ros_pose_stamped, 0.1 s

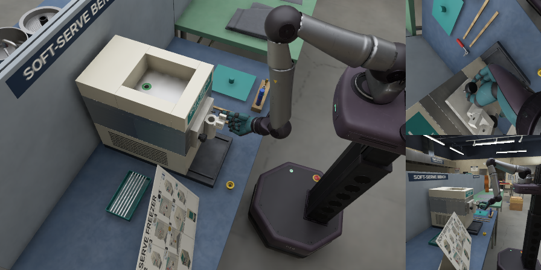R 506 88 256, 100 -7 0, -2 -34 -94, 14, tips 15 27 124, 15 67 125, 6 45 63, -10 43 56, -22 42 51. Base. Camera 405 802 1188, 14 -53 -83, -95 -31 4
pose: {position: {x: 0.5056, y: 0.0880, z: 0.2564}, orientation: {x: -0.564, y: 0.424, z: -0.595, w: 0.385}}
gripper: {position: 0.0137}
thumb: {thumb_x: 0.0151, thumb_y: 0.0272, thumb_z: 0.1241}
index: {index_x: 0.0152, index_y: 0.0670, index_z: 0.1251}
middle: {middle_x: 0.0064, middle_y: 0.0447, middle_z: 0.0632}
ring: {ring_x: -0.0105, ring_y: 0.0426, ring_z: 0.0559}
little: {little_x: -0.0220, little_y: 0.0417, little_z: 0.0508}
base: {forward: 0.0000, left: 0.0000, turn_left: 0.000}

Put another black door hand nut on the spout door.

pose: {position: {x: 0.5058, y: 0.0889, z: 0.2533}, orientation: {x: -0.564, y: 0.425, z: -0.594, w: 0.385}}
gripper: {position: 0.0000}
thumb: {thumb_x: 0.0161, thumb_y: 0.0438, thumb_z: 0.1194}
index: {index_x: 0.0172, index_y: 0.0503, index_z: 0.1202}
ring: {ring_x: -0.0107, ring_y: 0.0429, ring_z: 0.0559}
little: {little_x: -0.0216, little_y: 0.0417, little_z: 0.0507}
